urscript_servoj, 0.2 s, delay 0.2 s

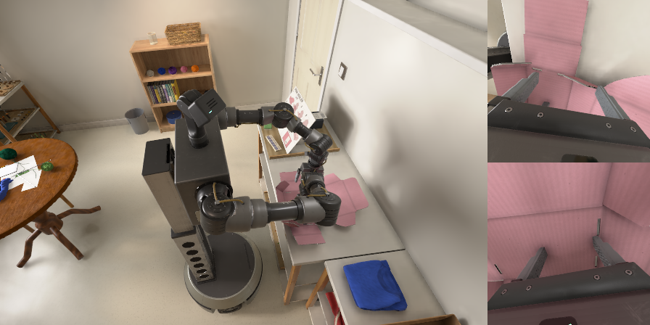R joints 80 6 -114 85 -64 -8 -10, 488 -70 15, 0 0 -100, -1 -100 0, 88. L joints 87 1 -115 58 -73 17 48, 570 95 83, -15 3 -99, 97 -19 -15, 109. Torso joints 776. Base. Camera 107 -677 1127, 10 69 -72, 98 -20 -5
servoj([1.3971, 0.1103, -1.9862, 1.4821, -1.1235, -0.1373, -0.1786]) # right
rq_move(50) # right
servoj([1.5198, 0.0148, -2.0099, 1.0191, -1.2680, 0.2952, 0.8364]) # left
rq_move(2) # left
set_torso([0.776])
set_base([0.000, 0.000, 0.0000])

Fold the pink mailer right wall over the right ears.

servoj([1.3886, 0.1106, -1.9910, 1.4712, -1.1122, -0.1383, -0.1928]) # right
servoj([1.5667, 0.0947, -2.0022, 1.2683, -1.2418, 0.2559, 0.9911]) # left
rq_move(3) # left
set_base([0.000, 0.000, 0.0003])
